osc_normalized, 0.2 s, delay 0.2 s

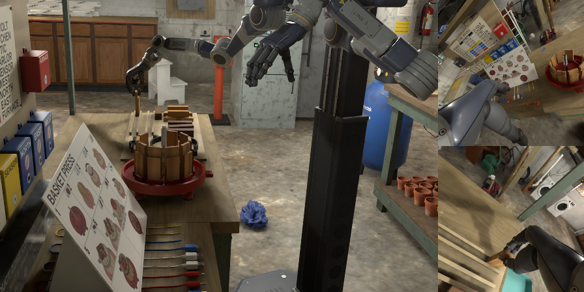R 410 -726 116, 0 0 -100, 94 -34 0, 7, tips 15 33 125, 25 55 127, 6 56 126, -10 40 66, -21 39 60. L 371 298 384, 0 0 -100, -100 0 0, 96, tips 15 12 123, 21 -106 124, 4 -106 125, -13 -107 122, -28 -104 102. Base. Camera 991 1280 621, -42 -84 -34, -90 43 4

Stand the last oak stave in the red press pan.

[-0.001, 0.004, 0.047, 0.000, 0.000, 0.000, 1.00, 0.009, 0.050, -0.025, -0.006, -0.019, -0.014, -0.006, -0.020, -0.014, 0.000, 0.000, -0.006, 0.000, 0.000, -0.007, 0.000, 0.000, 0.000, 0.000, 0.000, 0.000, -1.00, 0.000, 0.000, 0.000, 0.000, 0.000, 0.000, 0.000, 0.000, 0.000, 0.000, 0.000, 0.000, 0.000, 0.000, 0.000, 0.000, 0.000, 0.000]
